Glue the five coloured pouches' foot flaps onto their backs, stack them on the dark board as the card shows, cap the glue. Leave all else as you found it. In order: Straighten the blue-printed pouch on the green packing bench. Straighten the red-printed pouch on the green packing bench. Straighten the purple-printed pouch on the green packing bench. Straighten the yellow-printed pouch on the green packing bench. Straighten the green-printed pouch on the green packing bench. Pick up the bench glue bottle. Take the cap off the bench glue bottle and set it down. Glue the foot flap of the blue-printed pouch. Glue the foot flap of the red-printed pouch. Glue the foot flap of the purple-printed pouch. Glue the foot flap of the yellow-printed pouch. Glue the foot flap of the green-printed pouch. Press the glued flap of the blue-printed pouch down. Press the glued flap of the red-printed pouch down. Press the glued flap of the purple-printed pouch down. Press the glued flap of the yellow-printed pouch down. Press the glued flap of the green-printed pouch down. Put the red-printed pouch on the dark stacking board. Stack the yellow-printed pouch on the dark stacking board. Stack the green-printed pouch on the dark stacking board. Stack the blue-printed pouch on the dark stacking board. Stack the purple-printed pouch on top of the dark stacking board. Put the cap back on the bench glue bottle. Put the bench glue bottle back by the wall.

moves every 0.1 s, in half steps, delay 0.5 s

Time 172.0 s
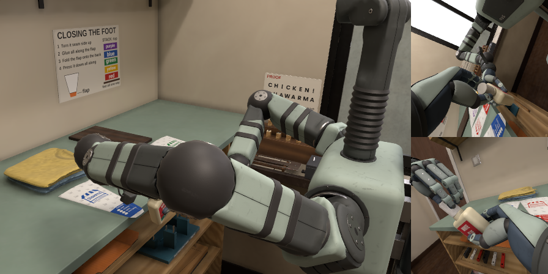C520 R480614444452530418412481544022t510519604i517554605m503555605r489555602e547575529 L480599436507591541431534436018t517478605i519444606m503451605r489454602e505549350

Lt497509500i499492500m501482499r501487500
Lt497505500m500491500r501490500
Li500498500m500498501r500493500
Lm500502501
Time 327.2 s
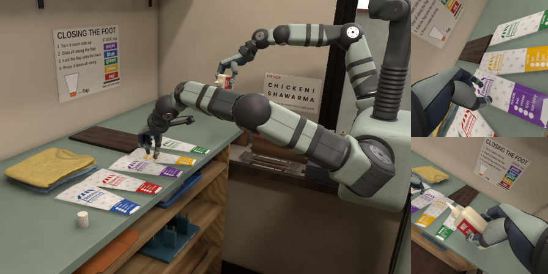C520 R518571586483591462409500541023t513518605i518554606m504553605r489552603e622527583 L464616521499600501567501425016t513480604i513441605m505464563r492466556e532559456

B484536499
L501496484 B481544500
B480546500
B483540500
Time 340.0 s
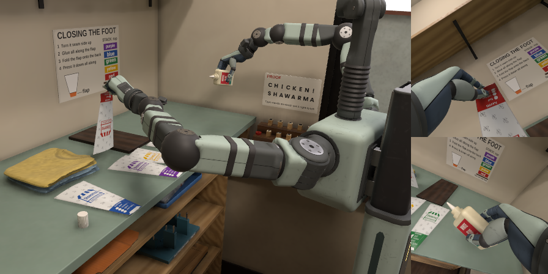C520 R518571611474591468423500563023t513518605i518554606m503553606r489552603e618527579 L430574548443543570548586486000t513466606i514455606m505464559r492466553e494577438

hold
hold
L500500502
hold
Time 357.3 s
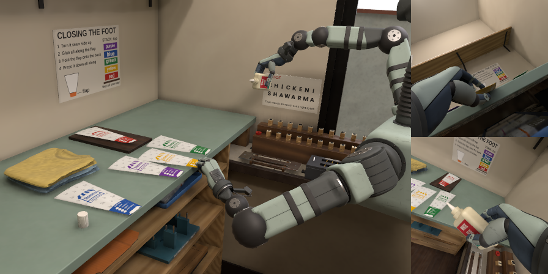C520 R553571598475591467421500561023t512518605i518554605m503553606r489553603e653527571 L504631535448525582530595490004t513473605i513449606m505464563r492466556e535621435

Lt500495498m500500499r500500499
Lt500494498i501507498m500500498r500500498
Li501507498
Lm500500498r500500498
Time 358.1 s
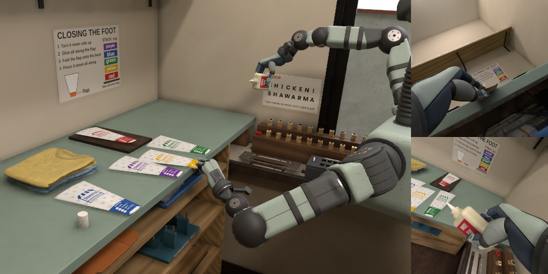C520 R553571598475591467421500561023t512518605i518554606m503553606r489553602e653527571 L504631535448525582530595490000t512468606i514456606m505463562r492466555e535621435

hold
L500482500498500498500
L496456502497500494500
L492436501497500490500
L490428503497500488500
L484420504497500488500
L477412506495500487500
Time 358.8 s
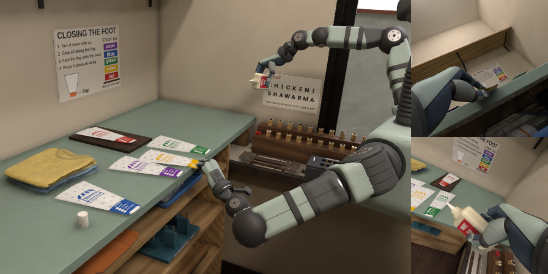C520 R553571598475591467421500561023t512518605i518554606m503553606r489553602e653527571 L504630535448525582530595490000t512468606i514456606m505463559r492466553e535621435

L473406508495500486500e494444477
L471404507495500486500
L467406509497500490500
L461410512499500494500
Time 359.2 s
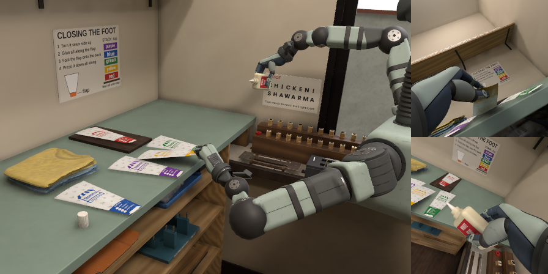C520 R553571598475591467421500561023t512518605i518554606m503553606r489553602e653527571 L501617536451531581537592488000t512468606i514456606m505463559r492466553e532612431

L455416514
L451418511
L444428501500498500500
L435442484500496500500e497484508
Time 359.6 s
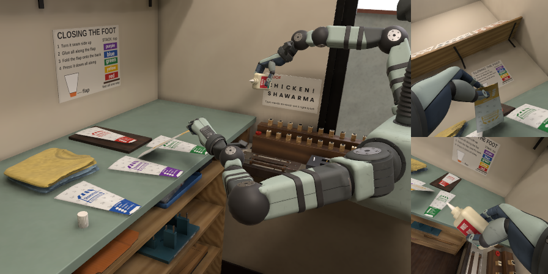C520 R553571598475591467421500561023t512518605i518554606m503553606r489553602e653527571 L495598538454538580546587485000t512468606i514456606m505463559r492466553e531600427

L425456469500494500500
L421472459500492500500
L443484465500492500500
L478494482
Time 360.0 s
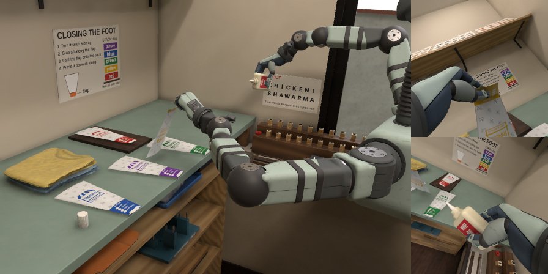C520 R553571598475591467421500561023t512518605i518554606m503553606r489553602e653527572 L484580541455539580548586485000t512468606i514456606m505463559r492466553e530590428

hold
hold
hold
hold
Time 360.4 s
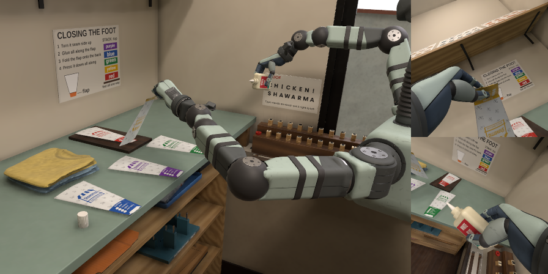C520 R553571598475591467421500561023t512518605i518554606m503553606r489553602e653527571 L467572534451539578549586487000t512468606i514456606m505463559r492466553e530587428

hold
L502498500
B502500499
B508502497
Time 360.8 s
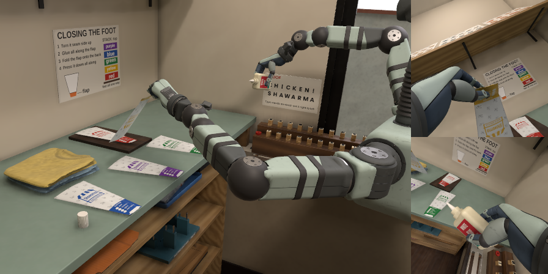C520 R553571598475591467421500561023t512518605i518554606m503553606r489553602e653527571 L466572533450540577549586487000t512468606i514456606m505463559r492466553e530586428

B518505494
B529509490
B538511487
B546512484
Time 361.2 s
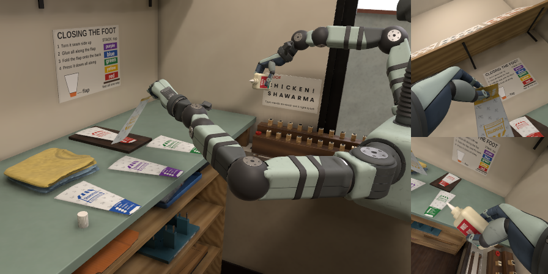C520 R553571598475591467421500561023t512518605i518554606m503553606r489553602e653527571 L466572533450540577549586487000t512468606i514456606m505463559r492466553e530587428

B550513483
B551514482
B551514482
B548513483
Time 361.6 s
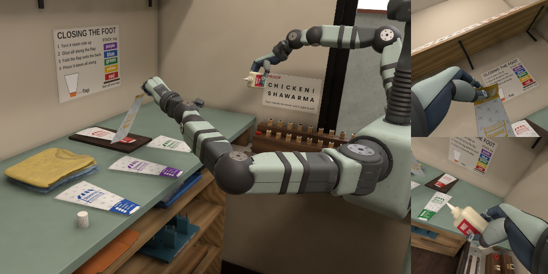C520 R547571604474591468422500563023t512518605i518554606m503553606r489553602e647527574 L459572541452540578548586486000t512468606i514456606m505463559r492466553e522587433

B542512485
B535510488
B525507491
B514504495
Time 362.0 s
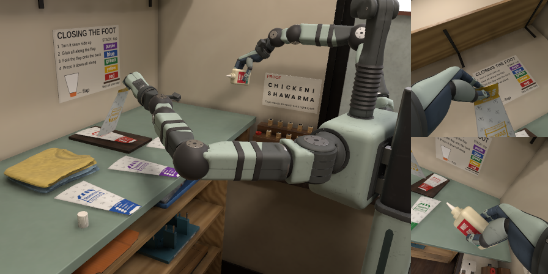C520 R532571618472591469426500567023t512518605i518554606m503553606r489553602e632527582 L441572560456540581548586484000t512468606i514456606m505463559r492466553e500587448

hold
hold
hold
hold
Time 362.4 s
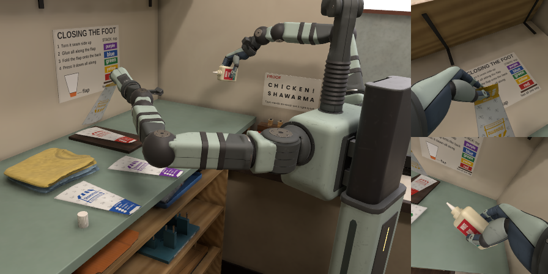C520 R521572630471591470429500570023t512518605i518554606m503553606r489553602e619527590 L427572575460540582547586482000t512468606i514456606m505463559r492466553e480586462

hold
hold
hold
hold
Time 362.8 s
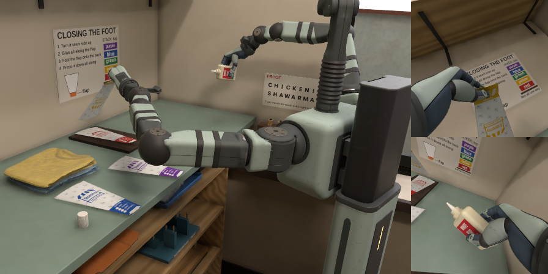C520 R521571630471591471429500571023t512518605i518554606m503553606r489553602e617526592 L427571577460539583547586482000t512468606i514456606m505463559r492466553e477586464

hold
hold
hold
hold
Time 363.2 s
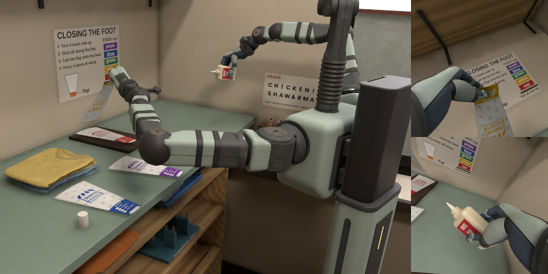C520 R520571631471591471429500570023t512518605i518554606m503553606r489553602e617527592 L426572577460540583547586481000t512468606i514456606m505463559r492466553e477587465

hold
L488526503502504500500
L473556508506508499500
L473572508506508499500
L487570505
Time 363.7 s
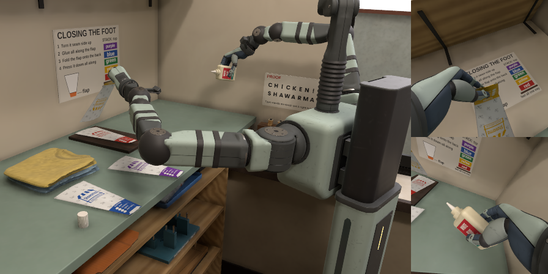C520 R520571631471591471429500571023t512518605i518554606m503553606r489553602e617527592 L426572577460540583547586481000t512468606i514456606m505463559r492466553e477587465

L513566495500502498500
L533560487499502494500
L544558482497500492500
L546558484495500489500e506520476
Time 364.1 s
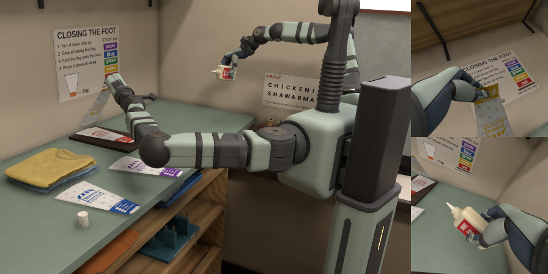C520 R520571631471591471429500571023t512518605i518554606m503553606r489553602e617527592 L423580578463538585547586482000t512468606i514456606m505463559r492466553e476589466

L541560486495500487500e506520480
L533564487495500486500e505520486
L527562490493500485500
Rm501495498r501499500 L523558492493500485500
